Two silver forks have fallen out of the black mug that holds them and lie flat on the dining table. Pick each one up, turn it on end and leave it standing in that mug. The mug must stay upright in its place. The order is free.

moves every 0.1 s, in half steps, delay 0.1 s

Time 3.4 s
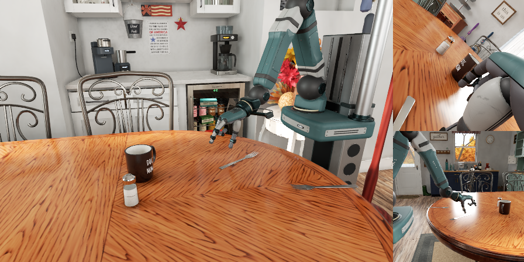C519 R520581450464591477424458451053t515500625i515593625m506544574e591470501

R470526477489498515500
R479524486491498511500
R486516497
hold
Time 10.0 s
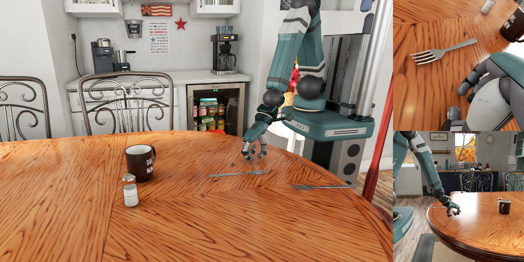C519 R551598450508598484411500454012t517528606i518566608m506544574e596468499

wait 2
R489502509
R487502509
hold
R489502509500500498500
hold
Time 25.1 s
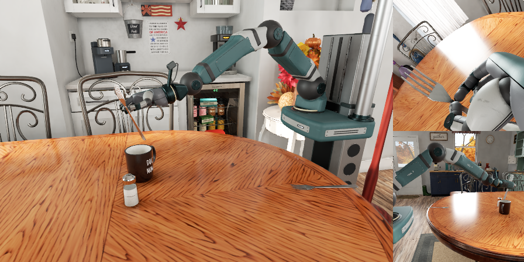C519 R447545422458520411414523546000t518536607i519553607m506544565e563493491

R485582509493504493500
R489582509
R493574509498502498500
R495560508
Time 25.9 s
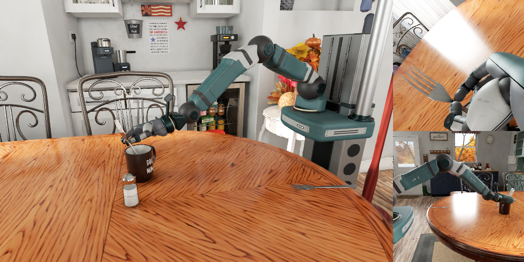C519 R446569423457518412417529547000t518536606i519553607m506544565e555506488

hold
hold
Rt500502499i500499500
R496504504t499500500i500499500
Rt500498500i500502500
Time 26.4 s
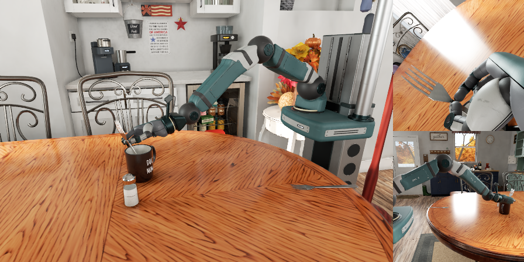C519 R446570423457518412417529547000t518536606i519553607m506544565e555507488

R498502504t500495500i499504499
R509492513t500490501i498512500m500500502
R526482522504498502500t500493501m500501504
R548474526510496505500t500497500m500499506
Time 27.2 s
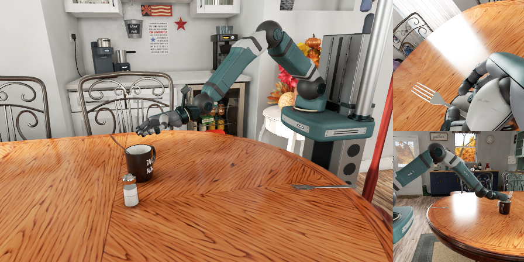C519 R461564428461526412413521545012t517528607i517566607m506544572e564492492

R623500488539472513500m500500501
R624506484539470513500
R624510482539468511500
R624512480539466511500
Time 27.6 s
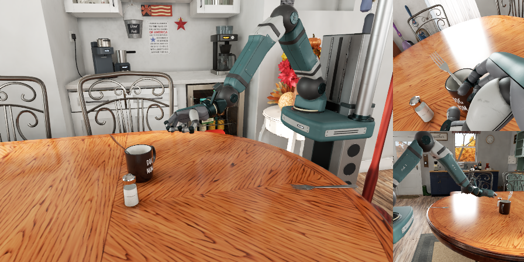C519 R487563427473546416405502532012t517528607i517566607m506543574e578479494

R622514478539462513500
R618518478539462513500
R614522477537460513500
R612524479535460513500
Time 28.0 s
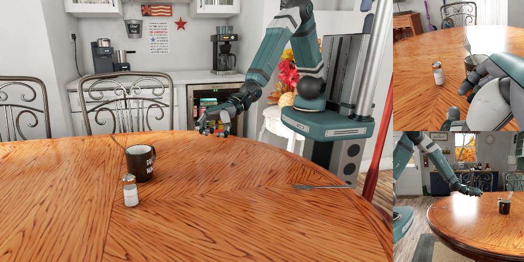C519 R513566423486566426401487507012t517528607i517566607m506543574e590472496

R610524479535458515500
R606524479533456515500
R602526478533456513500
R598528480531456513500
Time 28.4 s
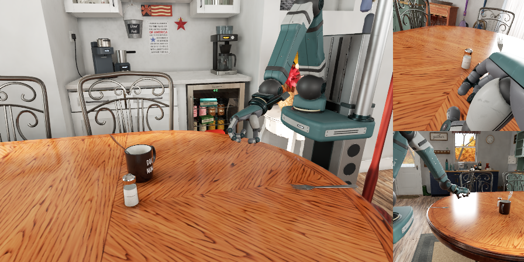C519 R537571419496581442406478475012t517528607i517566607m506543574e599468497

R596530482529456512500
R592532479529454512500
R586536479529454512500
R582538481529454512500
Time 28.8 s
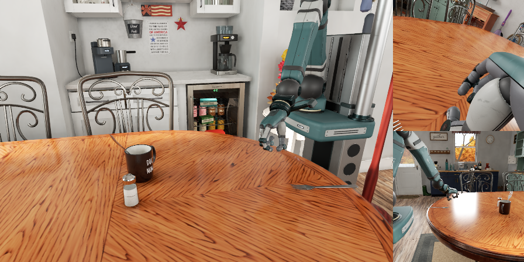C519 R558577415502592461420478444012t517528607i517566607m506543574e605466497

R578542480527454512500
R572548480527454512500
R564552479527454510500
R548554480525460508500
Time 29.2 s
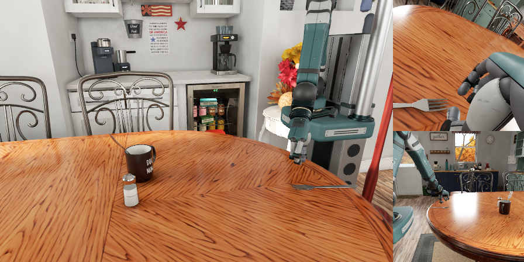C519 R576585411502598481443485419012t517528607i517566607m506543574e608468492

R532552483522468506500
R511548485518476503500
R497540490514484501500
R488526497
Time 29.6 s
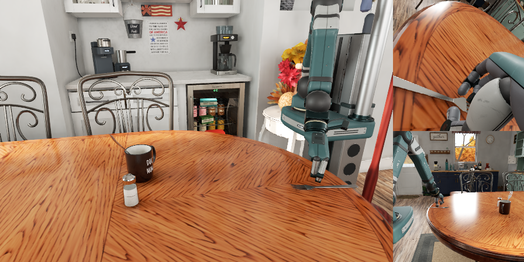C519 R586595408498600497464497407012t517528607i517566607m506543574e608472483

R486512501502496498500
hold
hold
hold
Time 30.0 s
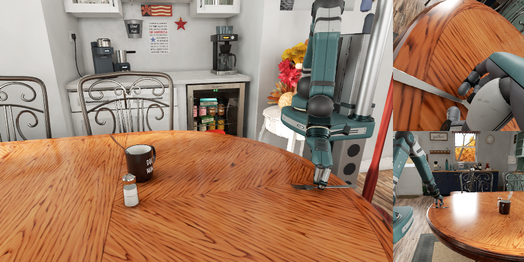C519 R587598406498600501468500405012t517528607i517566607m506543574e607473480

R480504502
R478506498
R478508496
R480510498
R482512501
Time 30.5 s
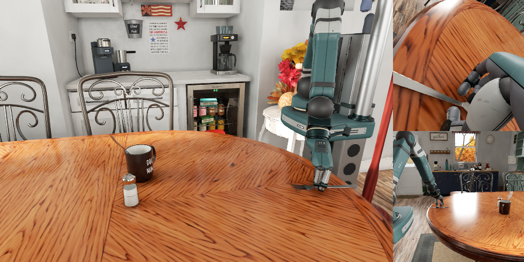C519 R586599405498600501467500405012t517528607i517566607m506543574e607474479

R482514503
R482514505
R481502506i500501501
hold
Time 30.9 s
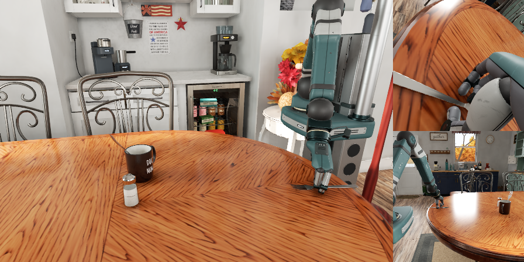C519 R586600405498600501467500405011t517528606i518565607m506543574e606475477

hold
hold
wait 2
Rt500505500i500496501
Ri500495500
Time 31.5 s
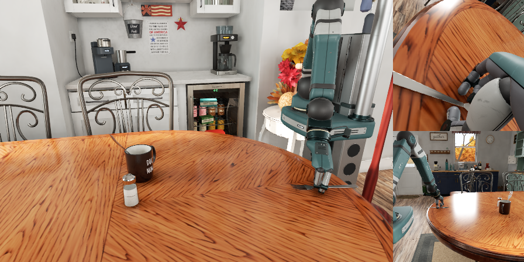C519 R586600405498600501467500405012t517528607i518566608m506544574e607475478

hold
Rt500502500i500495500
Ri500495500
Rt500502500
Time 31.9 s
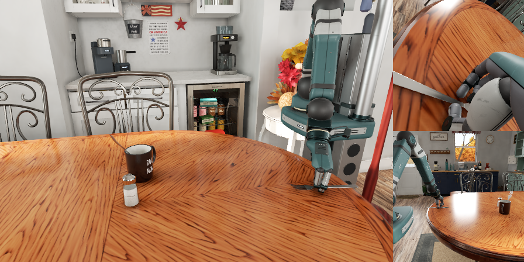C519 R586600405498600501467500405004t517533607i518560608m506544574e607475478

Rt500502500i500495500
Rt500503500i500495500
Rt500503500
Rt500499499i500499500
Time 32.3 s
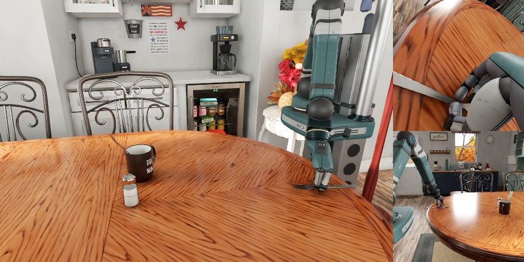C519 R586600405498600501467500405000t517535607i519555608m506544574e607475478

Rt501501498i501498498m500500499
Rt501502498i501497498m500500497
Rt501503498
Rt500503499i500497499m500500497
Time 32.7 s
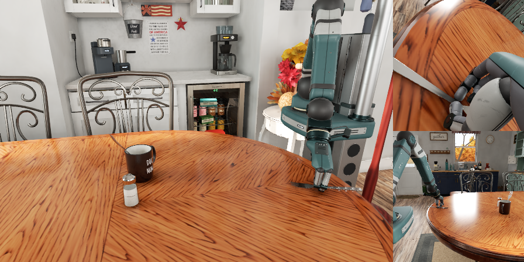C519 R586600405498600501467500405000t518535606i519554607m507544572e607475478

Rm500500497
Rm500500497
Rt500503499m500500497
Rm500500497
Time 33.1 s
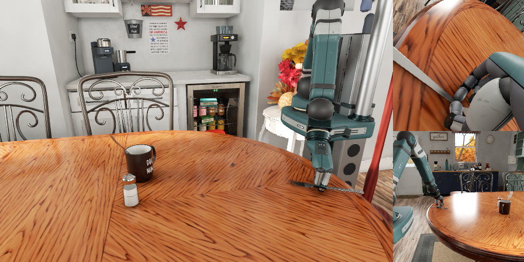C519 R586600405498600501467500405000t518536606i519554607m507544568e607475478

R482496505m500500497
R482490505
R482480505
R479474506
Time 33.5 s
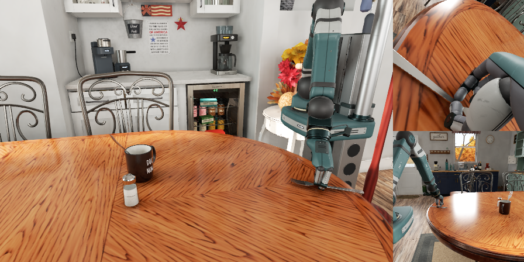C519 R586598405498600501467500405000t518536606i519554607m507544565e607474478

R479464506
R479456506
R471446506498494506500
R457438509497486514500
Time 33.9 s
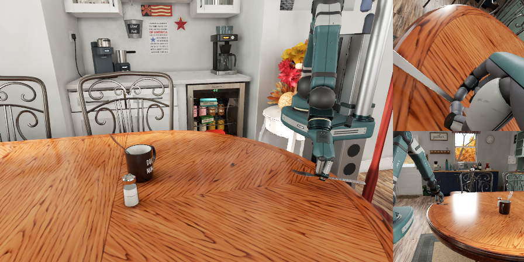C519 R586590405497600501468500405000t518536606i519554607m507544565e609471484

R435424511496482522500
R412414515496480530500
R392416517497482534500
R380426518497486534500
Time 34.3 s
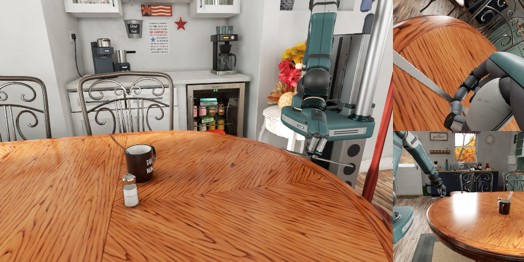C519 R575574405480598497480492402000t518536606i519554607m507544565e611466494

R374436520499490534500
R370442521499490534500
R367448525501492534500
R365454525503494534500
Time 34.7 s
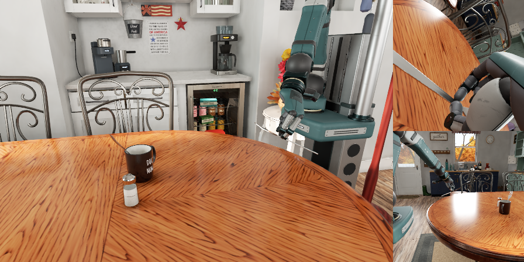C519 R552560407457590494490488401000t518536606i519554607m507544565e609465500

R362458525505494535500
R362462525505496535500
R362466525505496535500
R364470525507498535500
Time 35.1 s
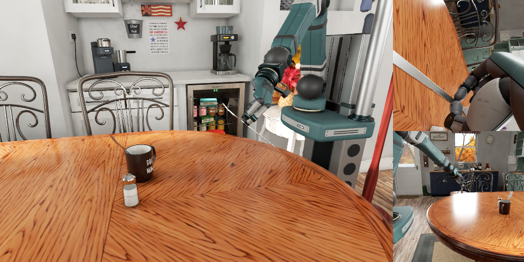C519 R527550410437577495495490401000t518536606i519554607m507544565e604466499

R362472525509498535500
R362476523509498535500
R362480523511498533500
R362484523511500533500
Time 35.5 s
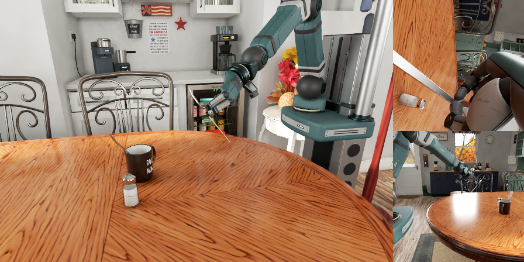C519 R501544413420560499498496400000t518536606i519554607m507544565e595470496

R362488523513500533500
R364492523513500533500
R364494521513500533500
R366498521513502531500
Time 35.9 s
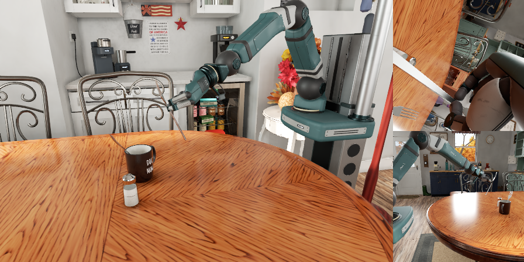C519 R474540416409540504498506400000t518536606i519554607m507544565e583477491

R386504517512502527500
R413506513510500519500
R449506508505500510500
R475504506
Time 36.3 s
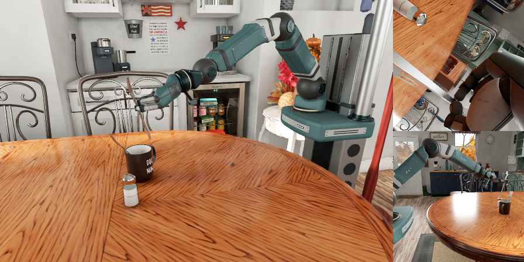C519 R454539419403524508495514401000t518536606i519554607m507544565e571487488

hold
hold
R486534501496500502500
R480562496492500503500
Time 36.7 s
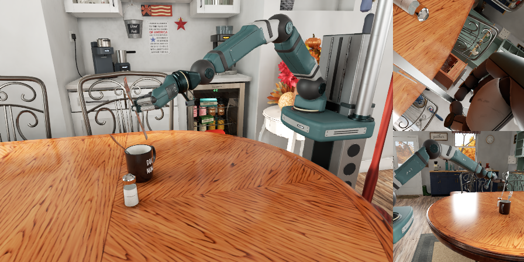C519 R453539419403523508494513401000t518536606i519554607m507544565e570489487

R480582496492500503500
R486580499494500503500
R492580501
R494580502
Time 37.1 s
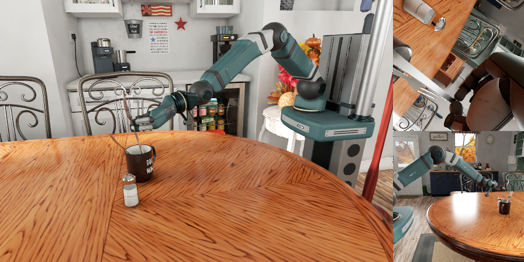C519 R451554418403521508493508401000t518536606i519554607m507544565e565496484

R496570502
R496558502
R494546503
R494534503
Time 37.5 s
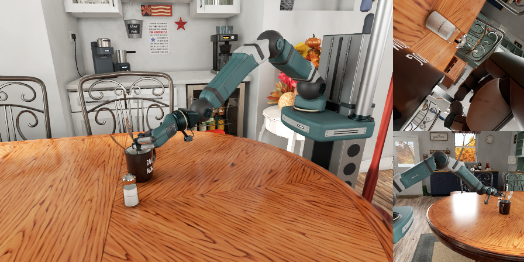C519 R451567417403521508494508400000t518536606i519554607m507544565e561502482

R494520503
hold
hold
hold
Rt500502499i500498499
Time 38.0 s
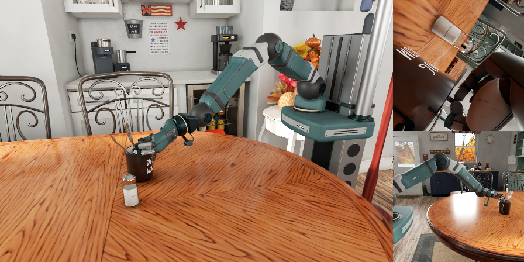C519 R451570417403521508494508401000t517536606i519554607m507544565e560504481

R496504502t500500499i500499500
Rt500498500i500502500
R498502504t500495500i499505500
R507496507498498500500t500490501i499513500m500500502
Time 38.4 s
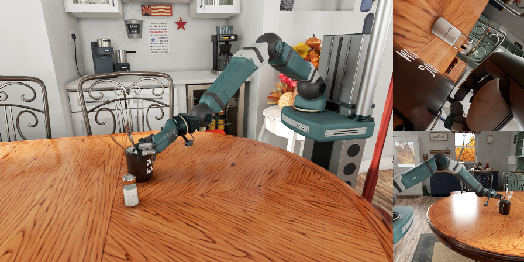C519 R452570417403521508494508400000t517535606i519555607m507544565e561504481

R519490508498498498500t499490500i498517500m500500505
R533480511496498496500t499490501m500500506
R539470511495498492500m500500506
R545452514491500485500t500497500
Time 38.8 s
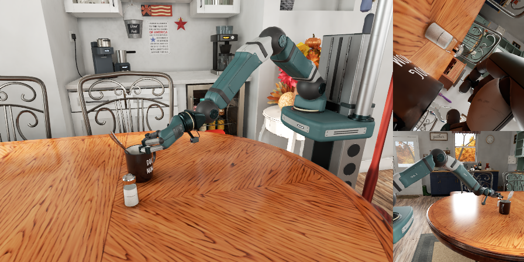C519 R458567418403523506495506400019t516523606i517572608m507543570e563499482

R545438514490502479500m500500503
R543428516486504473500
R537428513484506471500
R525438510488506475500
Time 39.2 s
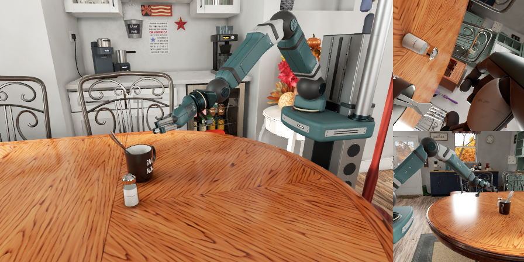C519 R469554420408538506493499400022t517522606i517573607m507543574e573486487

R513456509492504481500
R502478506495502490500
R496494506
hold
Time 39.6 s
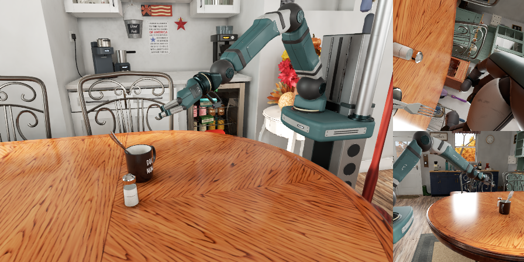C519 R473546420413548506489494401022t517522606i517573607m507543574e579480491

hold
hold
hold
R489504507
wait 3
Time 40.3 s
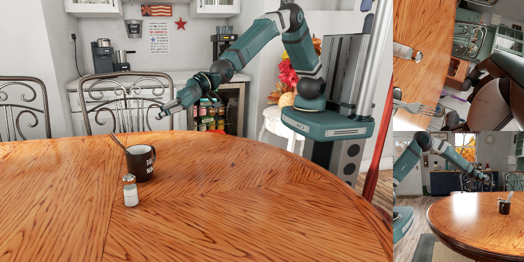C519 R473546420413548507489494401022t517522606i517573607m507543574e579480491

hold
hold
hold
hold
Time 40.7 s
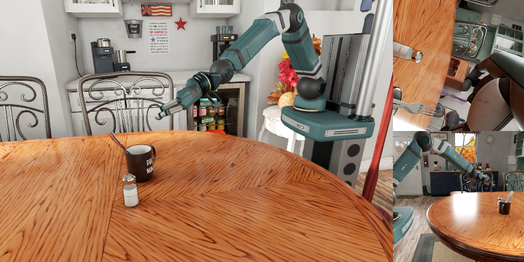C519 R473546420413548507489494401022t517522606i517573607m507543574e579480491

hold
hold
hold
hold
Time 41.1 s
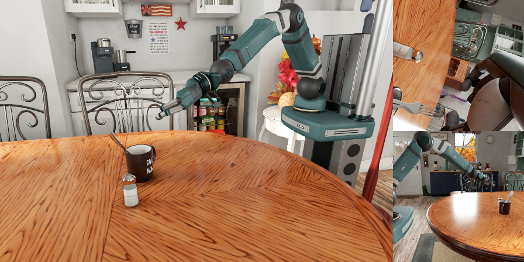C519 R473546420413548507489494401022t517522606i517573607m507543574e579480491

done
